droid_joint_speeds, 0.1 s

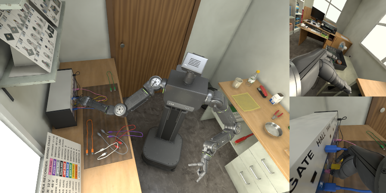R joints 56 30 99 63 -82 -42 93, 227 -824 131, 28 -60 -75, -95 -30 -12, 14, tips 13 20 105, 12 58 105, 5 36 62, -9 34 54, -18 34 48. L joints -2 47 -21 128 3 -43 125, 501 181 201, 56 -74 -37, -76 -64 11, 61, tips 13 11 103, 13 -88 104, 5 -37 62, -8 -34 56, -18 -32 50. Torso joints 810. Base. Camera 914 -106 1282, -64 -13 -76, -29 95 8

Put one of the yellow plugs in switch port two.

[0.01, -0.07, 0.04, 0.15, 0.07, 0.03, -0.11, 0.82, 0.000, 0.000, 0.000, 0.000, 0.000, 0.000, 0.000, 0.000, 0.000, 0.000, 0.000, 0.015, -0.003, 0.000, 0.011, -0.01, 0.00, 0.00, 0.01, 0.00, 0.00, 0.00, 0.25, 0.000, 0.000, 0.000, 0.000, 0.000, 0.000, 0.000, 0.000, 0.000, 0.000, 0.000, 0.000, 0.000, 0.000, 0.000, 0.000, 0.000, 0.000, 0.00]
